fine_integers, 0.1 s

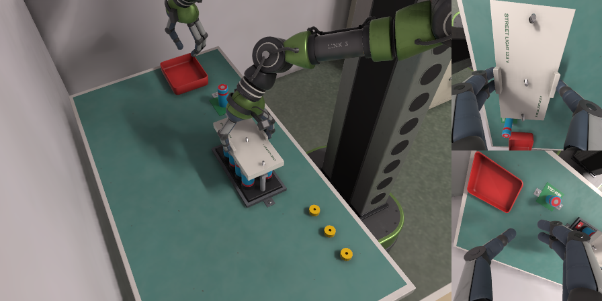R 363 -285 904, 0 0 -100, -58 82 0, 35, tips 0 -26 145, 12 26 146, -12 26 146. L 346 33 824, -1 0 -100, 100 0 -1, 91, tips 0 53 145, 12 -55 147, -12 -55 147. Base. Camera 635 618 1557, -24 -60 -76, -90 43 -6
36308,-28481,90392,9491,-29946,-1,3480,0,-2632,14531,1152,2558,14631,-1151,2558,14632,34589,3304,82352,-22238,-22147,67,9074,0,5312,14530,1152,-5480,14697,-1152,-5464,14685,0,0,0

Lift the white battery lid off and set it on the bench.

36276,-28477,90410,9494,-29954,3,3542,0,-2660,14537,1152,2595,14640,-1151,2595,14640,34455,3271,83903,-22259,-22118,68,7562,0,3543,14535,1151,-3994,14694,-1151,-3975,14682,6,-13,-4
